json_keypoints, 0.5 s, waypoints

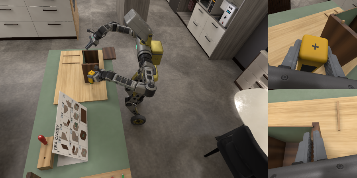R 554 10 1129, 67 24 -71, 34 -94 0, 6. L 482 323 1112, 72 -51 -47, -58 -82 0, 42. Base. Camera 289 1198 2019, -11 -63 -77, -99 5 11
{"right": {"points": [474.3, -18.7, 1213.7, 549.7, 22.8, 1129.0, 558.7, -1.9, 1129.0]}, "left": {"points": [395.1, 383.9, 1168.2, 464.1, 297.7, 1112.0, 499.7, 348.2, 1112.1]}, "base": [0.0, 0.0, 0.000]}

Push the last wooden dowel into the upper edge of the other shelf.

{"right": {"points": [474.9, -18.0, 1202.5, 551.2, 20.4, 1117.6, 558.1, 1.6, 1117.6]}, "left": {"points": [395.1, 383.9, 1168.9, 467.0, 301.7, 1112.8, 496.8, 344.1, 1112.9]}}
